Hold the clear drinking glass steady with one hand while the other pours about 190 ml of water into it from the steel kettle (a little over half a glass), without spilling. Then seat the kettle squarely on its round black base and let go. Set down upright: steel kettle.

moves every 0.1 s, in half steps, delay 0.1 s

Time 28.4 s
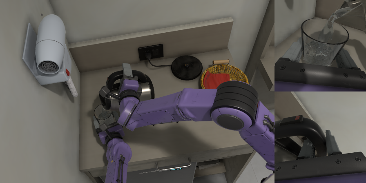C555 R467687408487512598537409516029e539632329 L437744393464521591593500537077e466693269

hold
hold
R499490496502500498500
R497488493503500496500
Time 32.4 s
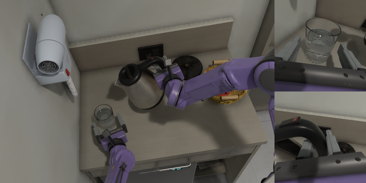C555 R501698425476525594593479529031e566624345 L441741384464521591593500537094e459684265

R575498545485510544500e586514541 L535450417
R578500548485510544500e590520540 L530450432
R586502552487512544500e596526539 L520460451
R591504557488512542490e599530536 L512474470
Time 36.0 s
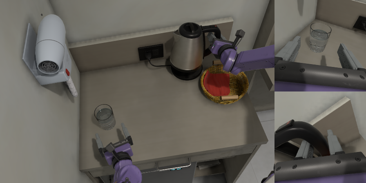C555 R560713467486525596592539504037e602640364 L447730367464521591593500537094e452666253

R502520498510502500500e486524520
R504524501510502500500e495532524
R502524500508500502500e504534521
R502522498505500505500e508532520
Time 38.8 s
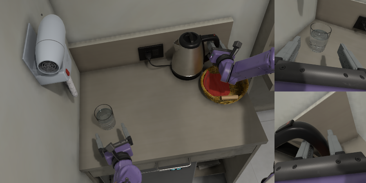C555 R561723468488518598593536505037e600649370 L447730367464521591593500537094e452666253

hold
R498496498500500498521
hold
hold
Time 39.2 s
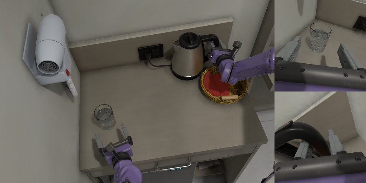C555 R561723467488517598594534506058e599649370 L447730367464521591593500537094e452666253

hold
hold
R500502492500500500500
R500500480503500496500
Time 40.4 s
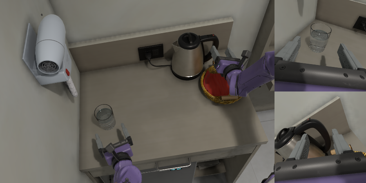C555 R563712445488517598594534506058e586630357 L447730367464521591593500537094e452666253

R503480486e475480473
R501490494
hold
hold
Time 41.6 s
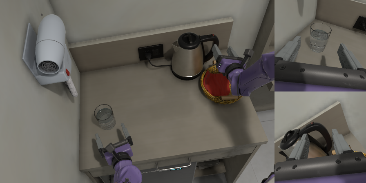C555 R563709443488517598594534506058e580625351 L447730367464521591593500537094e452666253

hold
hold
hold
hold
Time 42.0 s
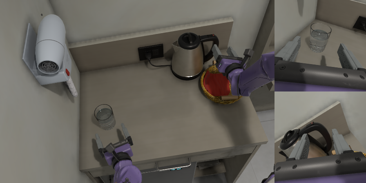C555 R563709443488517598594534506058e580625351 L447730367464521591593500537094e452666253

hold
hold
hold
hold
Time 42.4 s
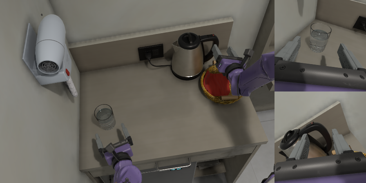C555 R563709443488517598594534506058e580625351 L447730367464521591593500537094e452666253

hold
hold
hold
hold
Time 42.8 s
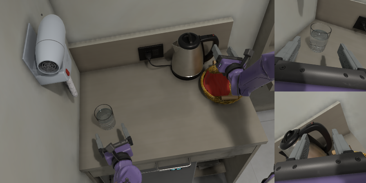C555 R563709443488517598594534506058e580625351 L447730367464521591593500537094e452666253

hold
hold
hold
hold
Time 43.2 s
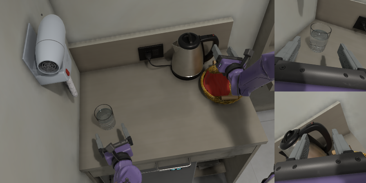C555 R563709443488517598594534506058e580625351 L447730367464521591593500537094e452666253

done
